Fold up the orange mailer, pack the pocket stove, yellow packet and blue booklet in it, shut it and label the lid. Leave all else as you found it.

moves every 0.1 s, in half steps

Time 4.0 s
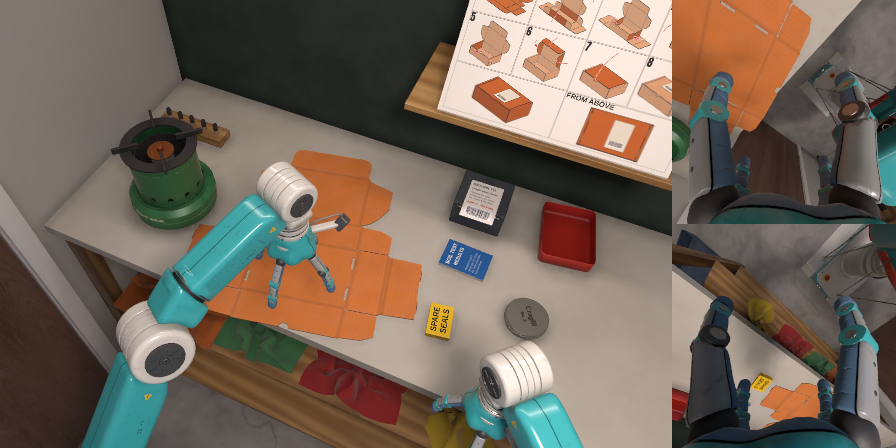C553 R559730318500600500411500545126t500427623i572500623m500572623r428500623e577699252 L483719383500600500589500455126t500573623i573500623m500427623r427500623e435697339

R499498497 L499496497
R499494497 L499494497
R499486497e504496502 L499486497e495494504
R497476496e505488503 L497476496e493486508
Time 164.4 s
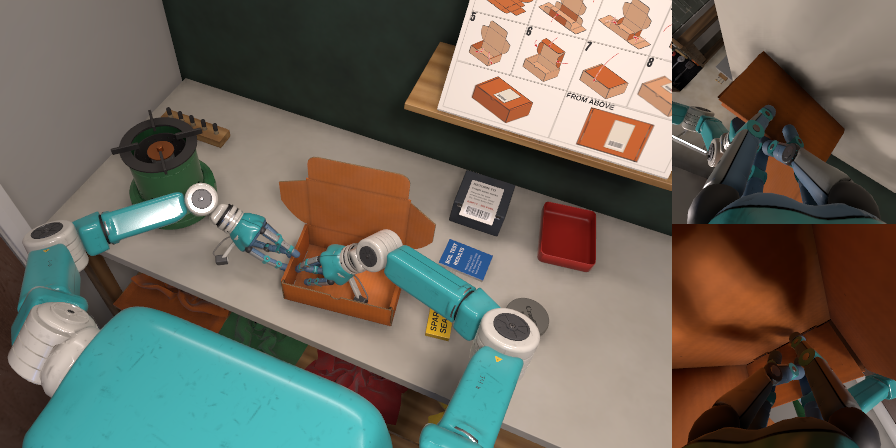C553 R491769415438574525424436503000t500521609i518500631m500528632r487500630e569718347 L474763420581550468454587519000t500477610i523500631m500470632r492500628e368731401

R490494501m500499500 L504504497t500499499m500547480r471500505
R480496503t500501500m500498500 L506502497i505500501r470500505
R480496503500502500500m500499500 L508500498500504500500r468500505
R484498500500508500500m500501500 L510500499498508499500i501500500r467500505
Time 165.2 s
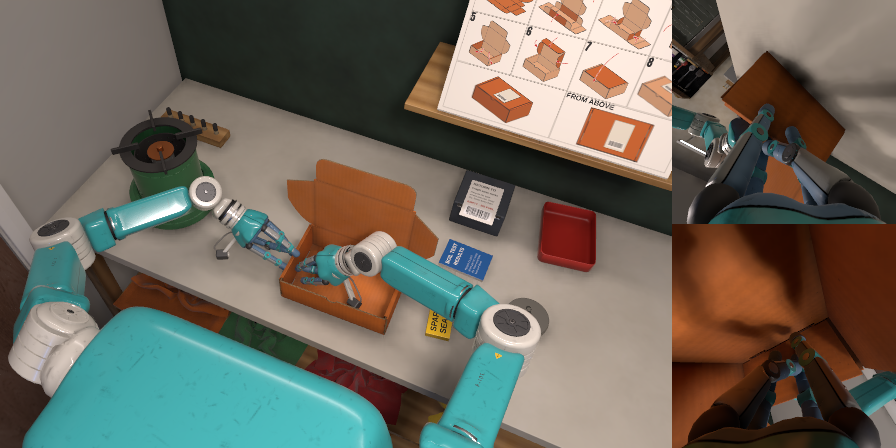C553 R489769415440574530424435509000t500518612i518500631m500521631r487500630e570716348 L474763420577551462455586522000t500477610i524500632m500470632r488500629e372731403

Rt500502498m500503499 Li497500500r466500503
R490500497 L508504498r466500503
R490498497498500499500t500500499m500503500 Li497500499r465500502
Rt500501499m500502500 L506508497500502500500r468500500
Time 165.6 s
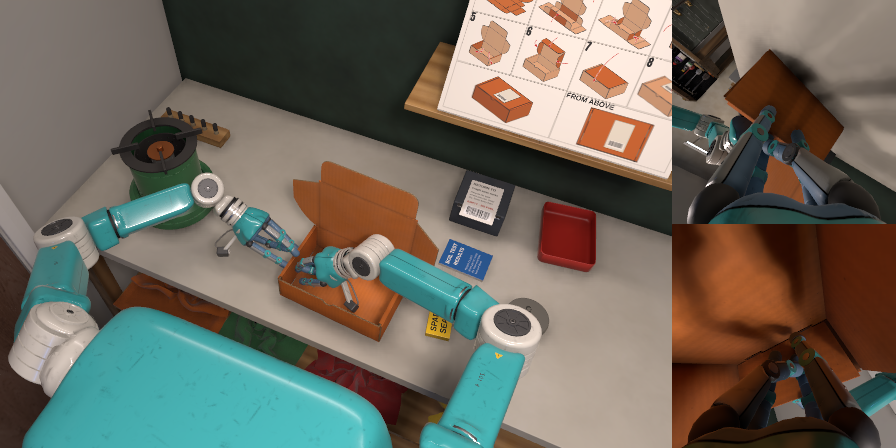C553 R489769415441574532425435512000t500519611i518500631m500519629r487500630e570715348 L475762421577550460456587524000t500478611i521500631m500474632r474500632e373731404

R491498500t500500499m500501500 Lt500499499m500542480r476500499
Rm500499500 Lt500499499i499500500r489500499
R495496502500498500500m500498499 L504512497501498503500i498500500m500539480r508500500
R500496504500496500500m500496499 L502512501500496504500t500499499m500538481r521500499
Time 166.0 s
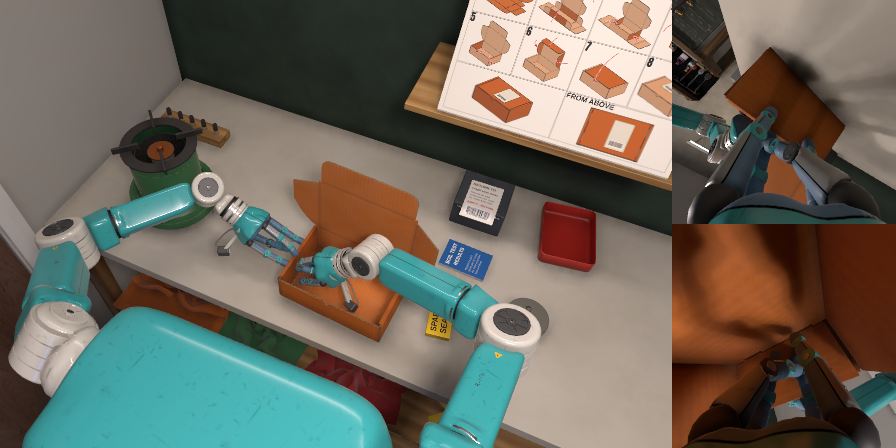C553 R488769415441574532425435511000t500518610i518500631m500519628r486500630e570715348 L475761421577549459457587524000t500479612i520500631m500478631r459500632e373732404

R503496506500494500500m500495499 L498512504500494504500t500500499m500536481r518500499
R507494508500494500500m500493498 L496512507501492503500i500500499r515500498
R523484503493504496500t500501500m500491497 L496508507t500500499i498500499m500535480
R542468498487520491500m500496499 L494500506m500535481
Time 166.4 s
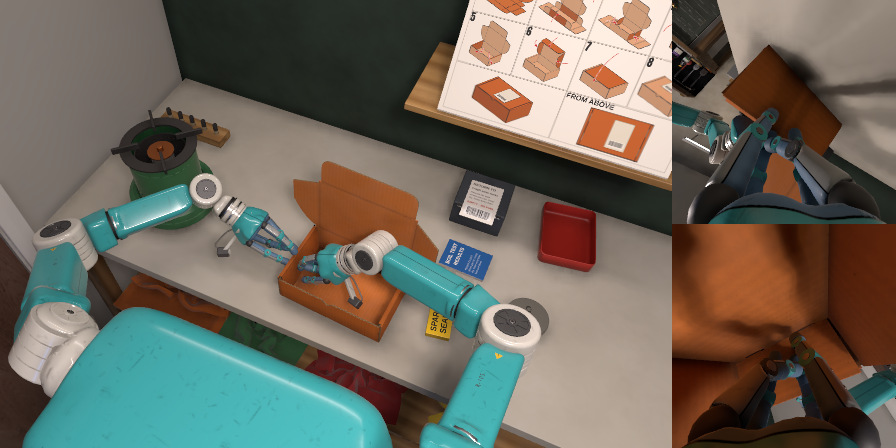C553 R491768416441575529424436511000t500518610i518500631m500519628r486500630e570715348 L475761421579548462457587522000t500481612i518500630m500479630r484500630e372732403

R553450490480532487500m500502500 L494494506500498504500m500534482r501500499
R555438478476536485500m500504500 L495488504500498504500m500522490r496500501
R555430471476538482500m500503500e527414492 L499474502502490517500m500504498r495500501e491460516
R553426465476540482500m500502500 L503456499503480531500t500499498m500499500e489424528
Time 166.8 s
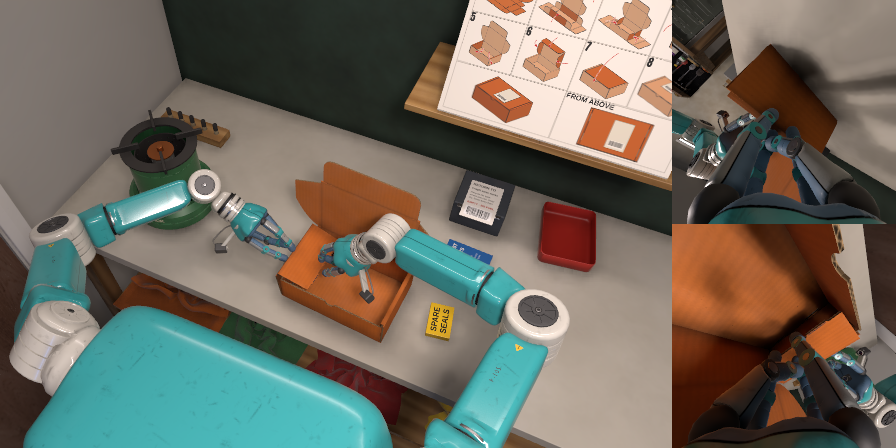C553 R503756412457585529424448540000t500519610i518500631m500523629r486500630e577699346 L474759423577553464451585521000t500482612i518500630m500480629r486500630e371728405

R551428457476542482500t500501500m500500501 L504444493505472541500m500498501r500500499e496408532
R550438450474542481500t500502500m500499501 L502442488505470546500m500499501r501500499e509408530
R549454440474542481500m500498501 L498448478504470548500m500499500r495500501e515410526
R546470427473542483500t500502499 L495458472504468548500t500499499
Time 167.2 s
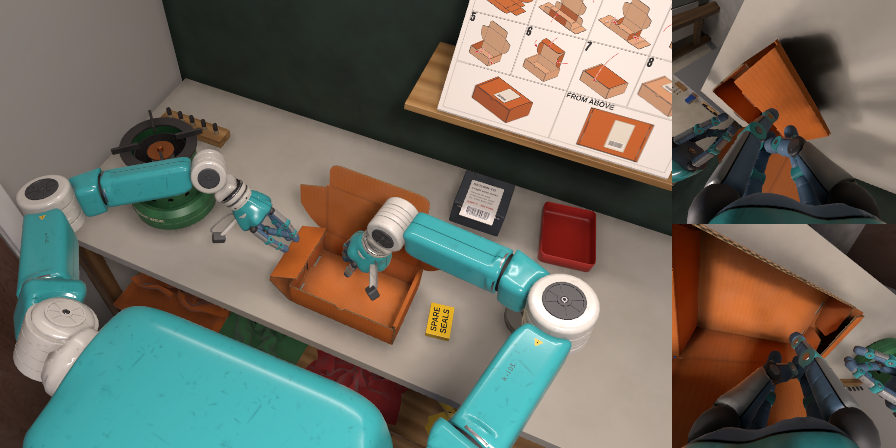C553 R514743401477595522437468571000t500520611i518500631m500524630r486500630e580683342 L474748421561577481423563510000t500481611i518500630m500477630r490500629e372708411

R547482418475542484500t500502499m500498500 L490468460501468548500
R545486417476540482500 L486474454501468548500t500498499m500501500
R543490416476540482500 L484480450504468548500
R541490416476540482500 L483482448504470548500
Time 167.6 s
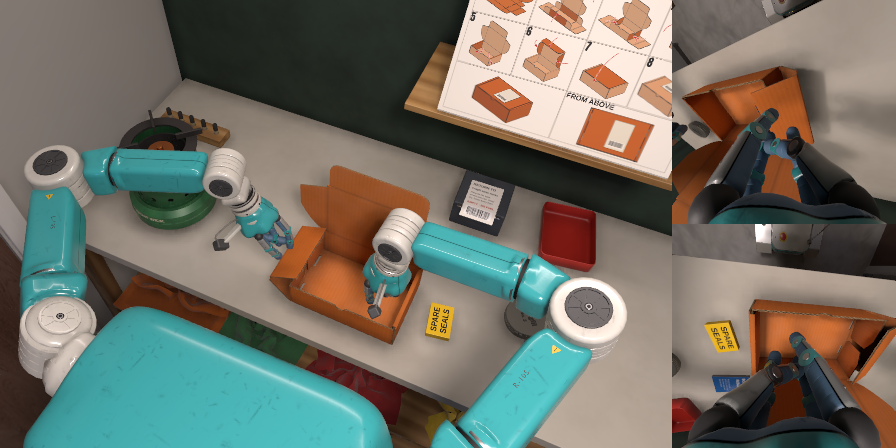C553 R524740383494599508460490591000t500521611i518500631m500524630r486500630e585676336 L471743412532595495405531491000t500480610i518500630m500476630r486500630e381694415

R530492441482528488500 L483482448504470548500
R512496474 L485484448502470547500m500502500
L488488464502478533500t500499499r501500499
L495494484501490514500r496500501
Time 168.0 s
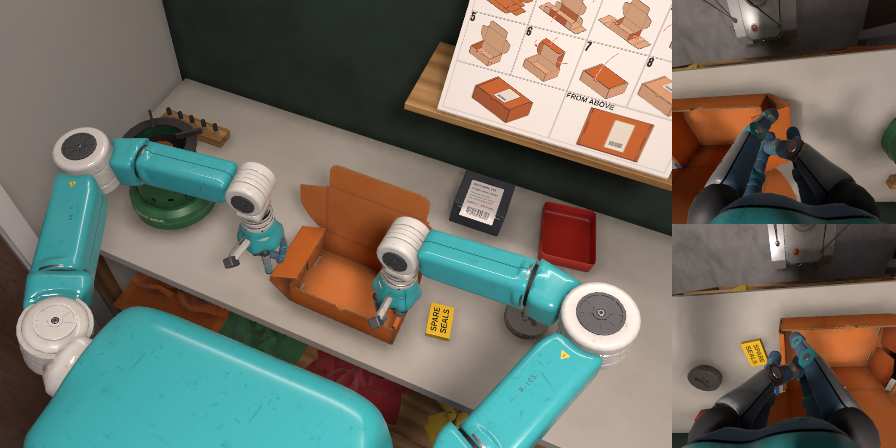C553 R528740375500600500471500596000t500521611i518500631m500524630r486500630e586674334 L467740402501600501404501472000t500479610i518500630m500476630r487500630e395686417

Lm500502500
L498498499r494500501
Lt500498499r499500500
Rr500500499 Lm500503500r498500500
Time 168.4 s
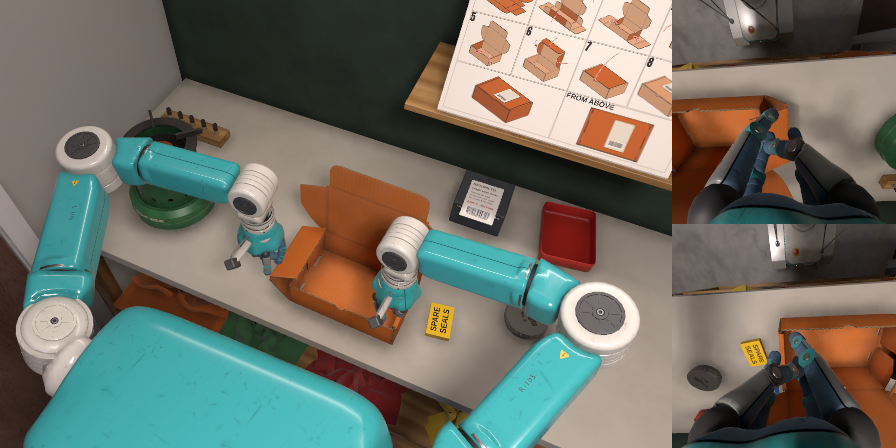C553 R528740375500600500471500596000t500521611i518500631m500524630r486500630e586674334 L467740402500600501404500471000t500479610i518500630m500475630r484500630e396686417

hold
L500498496m500503500
Rr494500501 Lt500499499m500503500
Lm500503500
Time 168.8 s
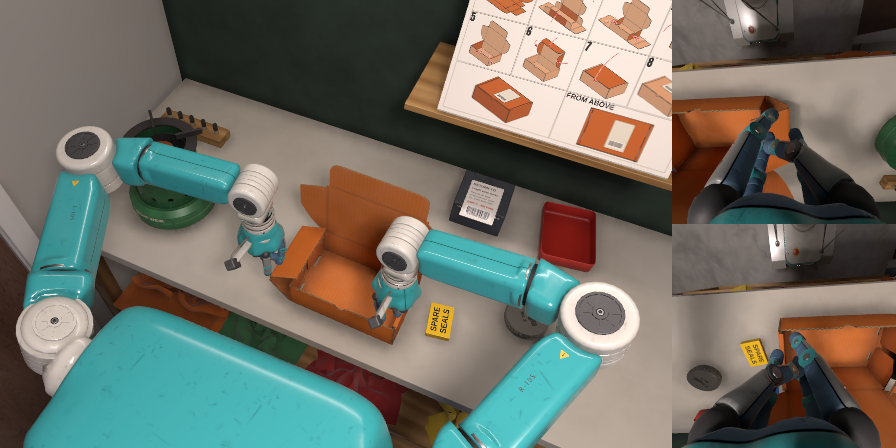C553 R528740375500600500471500596000t500521611i518500631m500524630r490500629e586674334 L467740402500600501404500471000t500479611i518500630m500474631r482500631e396686417

Lm500503500
Lm500503500
Lt500500499i501500500m500506499r499500500
Lt500516511i512500502m500496500r488500502
Lt500543520i531500501m500476499r469500500
Lt500568518i546500496m500458495r455500496
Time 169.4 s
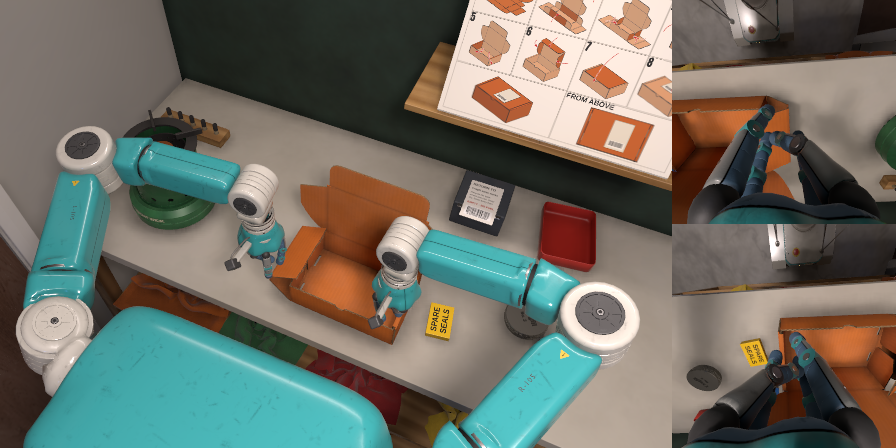C553 R528740375500600500471500596000t500521611i518500631m500524630r488500630e586674334 L467740402500600501404500471013t500495622i528500632m500469632r471500632e396686417

Lt500576502i544500491m500457491r456500491
hold
Lt500529491
hold
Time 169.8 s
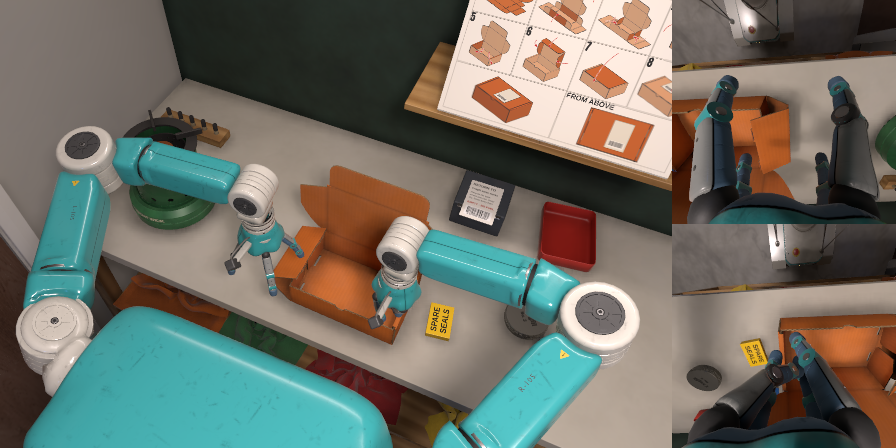C553 R528740375500600500471500596000t500521611i518500631m500524630r488500630e586674334 L467740402500600501404500471126t500569625i570500624m500429624r430500625e396686417

Lt500504498m500498499
Rt500499500i501500500m500497500r494500501
Rt500483511i512500501m500507501r483500502 Lm500501500
Rt500456520i531500500m500526500r464500501
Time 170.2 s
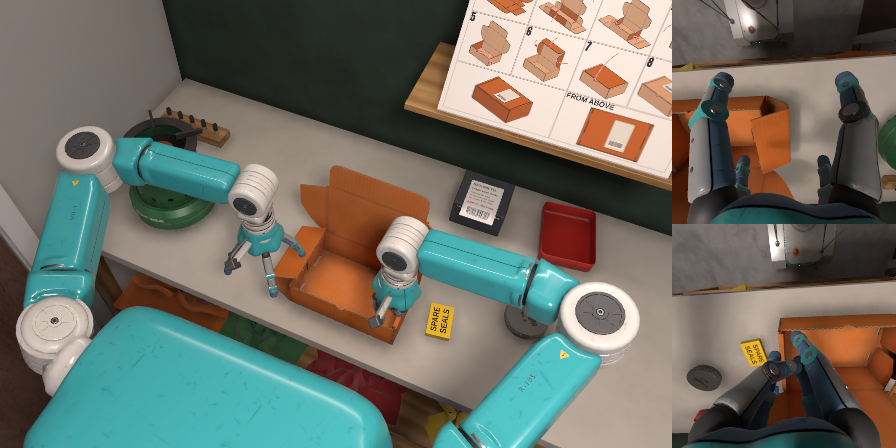C553 R528740375500600500471500596002t500512617i523500631m500527631r483500631e586674334 L467740402500600501404500471126t500573623i572500623m500427623r428500623e396686417

Rt500431517i546500495m500542495r452500497
Rt500422502i545500492m500542492r456500494
Ri531500492m500529492r464500491
Rt500472492i516500494r476500492
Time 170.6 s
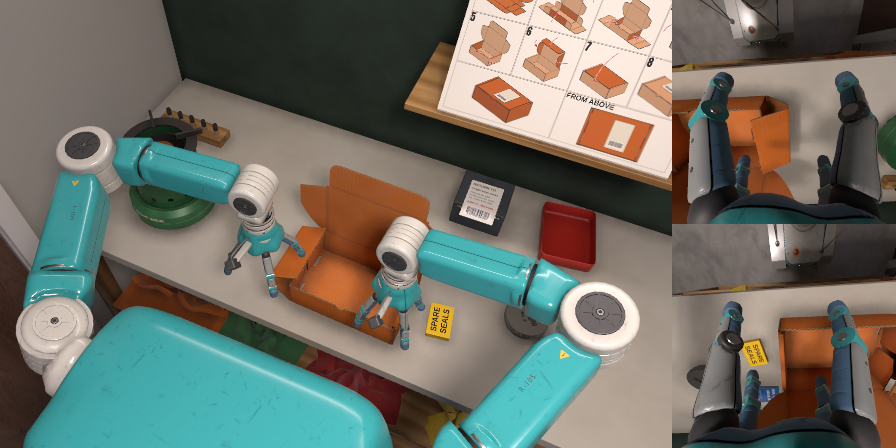C553 R528740375500600500471500596126t500431626i569500625m500570625r439500629e586674334 L467740402500600501404500471126t500573623i572500623m500428623r427500623e396686417

Rm500506497r485500493
Rt500498498m500502499r491500495
Rt500500499m500500499 Lt500497501i499500501m500501500r501500500
Lt500479507i494500503m500506503r511500504
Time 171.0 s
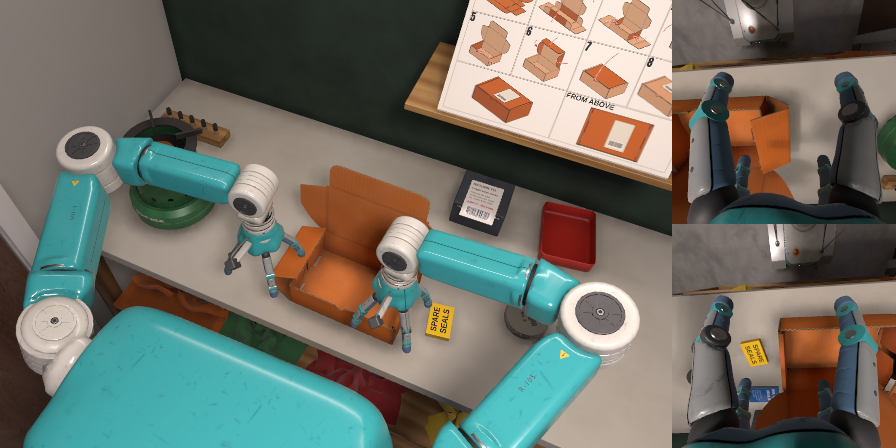C553 R528740375500600500471500596126t500427623i573500623m500573623r429500624e586674334 L467740402500600501404500471126t500571624i572500623m500428623r428500624e396686417

Lt500452508i475500508m500525508r523500508
Lt500429498i456500508m500544508r542500508
Lt500425481i456500505m500544505r542500505
Lr530500501
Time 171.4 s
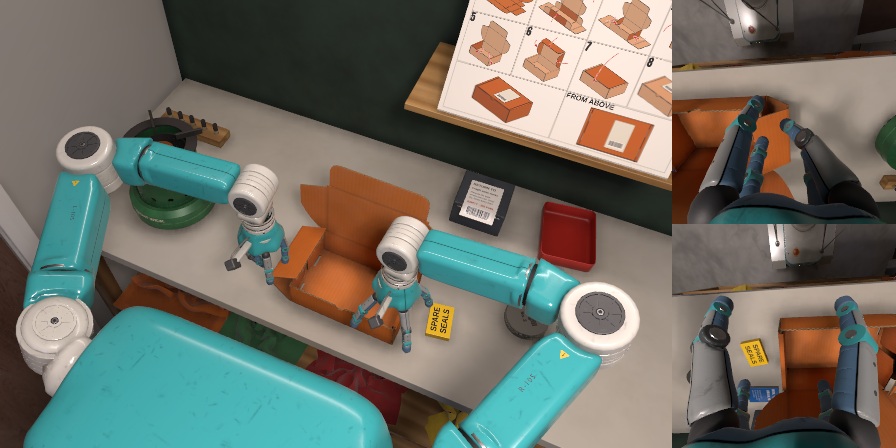C553 R528740375500600500471500596126t500427623i573500623m500573623r428500623e586674334 L467740402500600501404500471011t500492621i532500632m500468632r467500633e396686417

Lt500475486
Li491500499m500507499r509500499
Li493500499m500503500
Rt500502501i499500500m500499501r501500501 Lt500496497
